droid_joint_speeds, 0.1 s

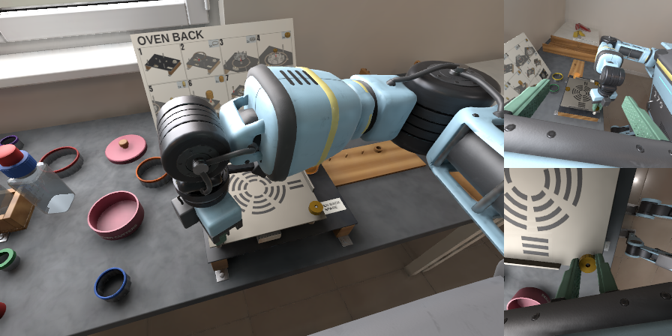R joints 115 16 -88 111 -92 92 163, 399 -6 906, 0 0 -100, -93 -36 0, 23. L joints 96 42 -19 92 -57 91 -32, 499 209 1220, 0 -95 -33, -100 0 0, 110. Torso joints 388. Base. Head -14 49. Camera 197 -19 1288, 64 -16 -75, -25 -97 0

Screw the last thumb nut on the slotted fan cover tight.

[0.00, 0.00, 0.00, 0.00, 0.00, 0.00, 0.02, 0.68, 0.00, 0.00, 0.00, 0.00, 0.00, 0.00, 0.00, 0.00, 0.000, 0.000, 0.000, 0.00, 0.00, 0.00]
